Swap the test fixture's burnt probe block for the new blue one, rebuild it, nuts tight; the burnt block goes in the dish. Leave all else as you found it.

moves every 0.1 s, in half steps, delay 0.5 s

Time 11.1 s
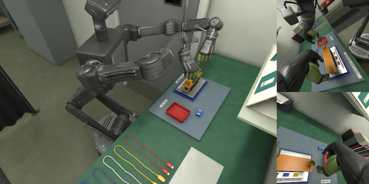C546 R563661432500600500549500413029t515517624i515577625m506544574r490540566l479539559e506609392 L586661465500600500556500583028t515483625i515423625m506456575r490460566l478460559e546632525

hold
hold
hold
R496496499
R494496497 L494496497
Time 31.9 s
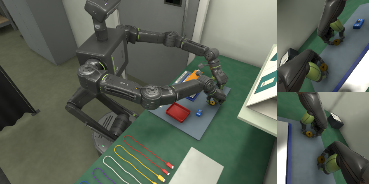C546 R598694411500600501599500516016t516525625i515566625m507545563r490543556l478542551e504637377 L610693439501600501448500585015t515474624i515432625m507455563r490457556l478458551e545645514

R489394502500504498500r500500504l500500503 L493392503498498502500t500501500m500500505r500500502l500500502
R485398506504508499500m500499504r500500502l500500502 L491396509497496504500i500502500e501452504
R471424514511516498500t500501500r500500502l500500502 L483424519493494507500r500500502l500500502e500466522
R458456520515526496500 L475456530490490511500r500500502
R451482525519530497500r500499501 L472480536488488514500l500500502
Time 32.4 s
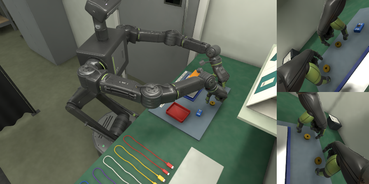C546 R598686411500600500599500516045t515507624i515589625m507545569r490541560l479539554e504632376 L610686439500600501448500585046t515494625i515409625m507457569r490459561l479460555e546642514

R449494526519532495500r500499501l501500501 L470492536488488514500r500500502
R449498526519532495500 L470500536490488515500l501500501
R449498526519532497500r500500501 L470498536488488514500r500501501l501500501
R450500524519532497500 L470498536487488516500
R449500526519532495500 L470498536488488514500
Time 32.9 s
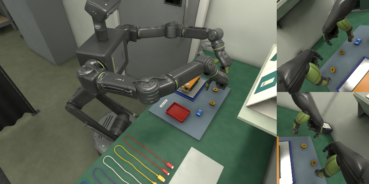C546 R592664414503600507600497504046t515505625i515588626m506544574r490541565l478539559e501621370 L606663443495600495444501583046t515495625i515412625m507457574r490459564l478461558e546632520

R449500526519532495500 L470500534488488514500
R449500526521532497500 L470500534488488514500
R451502525521532497500 L470502536490488515500
R451510525519530497500 L472508534490488515500
R456530523515526496500 L475528528490490513500
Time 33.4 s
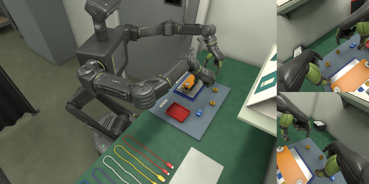C546 R579663422512597522596494473046t515505625i515588626m506544574r490540566l479539560e496619363 L598662453483597482434502575046t515495625i515412625m507457574r490460566l479461559e543636535

R465550519513522496500 L478548523491492509500e476520537
R480560509508512499500 L486560514495496505500e482520523
R491560503504504501500 L493560503
R496552499 L498552498
R496540497 L498540498
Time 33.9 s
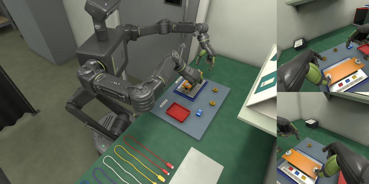C546 R565665431526590534582498443046t515505625i515588626m506544574r490541566l479539560e496623362 L590664463472591468425501566046t515495625i515412625m507457574r490460566l479461560e536641551

R496520499 L498520500
R498504500
hold
hold
R498504498t500504500i500495500 L498504500t500495500i500506500
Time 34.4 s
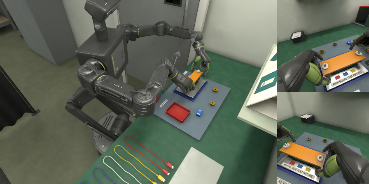C546 R562679433530588536577500436046t515505625i515588626m506544574r490541566l479539560e497631362 L588679465470588464423500564046t515495625i515412625m507457574r490460566l479461560e533646554

R498512498t500511500i500489500 L498512500t500489500i500512500
R498516500i500489500 L498514500t500489500i500512500
R498514500t500510500i500489500 L498512498t500490500i500512500
R496508499t500509500i500495500 L496508497t500491500i500505500
Rt500507500i500494500 Lt500493500i500505500
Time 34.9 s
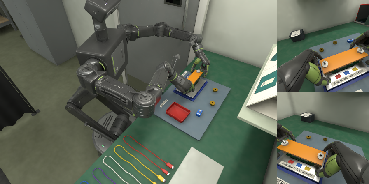C546 R562682433530588536577500436046t515505625i515588626m506543574r490541566l479539560e497632363 L588682465470588464423500564046t515495625i515412625m507457574r490460566l479461560e532647554

R498498498t500499499i500497499 Lt500500499
Rt501503499i501491499m500500498r500500498l500500498 L498498500t501496499i501510498m500500497r500500498l500500498
Rt501509498i501487497m500500497r500500497l500500497 Lt501490498i502515497r500500497
Rt501512498m500500497 Li502513497m500500497l501500497
Rt501516497i501486497m500500497r500500497l501500497 Lt501485497i502514497m500500497r500500497
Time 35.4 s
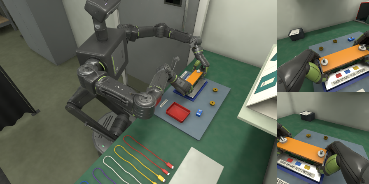C546 R562686433530588536577500436025t515519625i515574626m506543574r490541566l479539560e497634363 L588685465470588464423500564025t515481625i515427625m507457574r490460566l479461560e532649554

Rm500500497r500500497 Lm500500497r500500497l501500498
Rm500500497l501501498 Li501514497m500500497l500500498
Rm500500497r500500497l500501498 Lm500500497r500500497l500500498
Rm500500497l500500498
Rt501514498m500500497r500501497l500500498 Lm500500497r500499497l500499498
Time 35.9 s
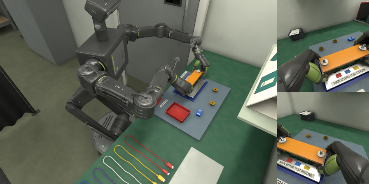C546 R562686433530588536577500436024t515519624i515571625m506544571r490540563l479539557e497634363 L588685465470588464423500564024t515482624i516430625m507457571r490460563l479461557e532649554

hold
Rm500501497r500501498l500501498
Li502515497m500499498r499499498l500499498
R496490499 L498490498
R496482499m500501499r499501499l500501499 L498482498
R498470498 L498468498t500486498m500499499r500498499l500499499
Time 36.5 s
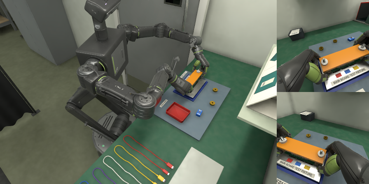C546 R562686433530588536577500436023t515519624i515571625m506544565r490541558l479540553e497634363 L588685465470588464423500564023t515481624i515429625m507457565r491459558l479460553e532649554

R496462497 L496460499
R496454499 L496452499
R498450500 L498450500
R498450500 L498448500
R498450498 L498450498
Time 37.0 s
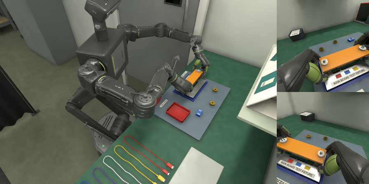C546 R562684433530588536577500436024t515519624i515571625m506545563r490542557l478541551e497634363 L588683465470589464423500564023t515481624i515429626m507456563r490459556l478459551e532648554

R503454492 L503452494e509478491
R512458486500498500500 L508458489500496500500
R528474474500494500500 L520474479500492500500
R545486461500490500500 L533488469500490500500
R561496449500486500500 L543496460500488500500
